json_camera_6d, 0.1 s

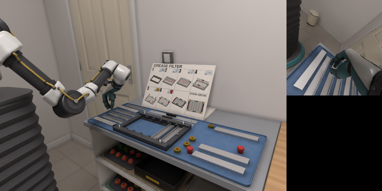R -187 64 1029, 6 95 30, -80 -14 59, 7, tips 14 36 124, 24 58 125, 6 58 125, -10 40 66, -21 39 59. Base. Camera 1284, -7 -95 -30
{"arm": {"position": [-0.187, 0.064, 1.029], "rotation": [-0.604, 0.276, -0.748, -0.795, -0.140, 0.590], "gripper": 0.007, "thumb": [0.014, 0.036, 0.124], "index": [0.024, 0.058, 0.125], "middle": [0.006, 0.058, 0.125], "ring": [-0.010, 0.040, 0.066], "little": [-0.021, 0.039, 0.059]}, "base": [0.000, 0.000, 0.000]}

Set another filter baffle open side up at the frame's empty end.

{"arm": {"position": [-0.187, 0.064, 1.028], "rotation": [-0.604, 0.277, -0.748, -0.795, -0.140, 0.590], "gripper": 0.007, "thumb": [0.015, 0.036, 0.124], "index": [0.024, 0.058, 0.125], "middle": [0.006, 0.058, 0.125], "ring": [-0.010, 0.041, 0.065], "little": [-0.021, 0.039, 0.059]}, "base": [0.005, 0.038, 0.007]}
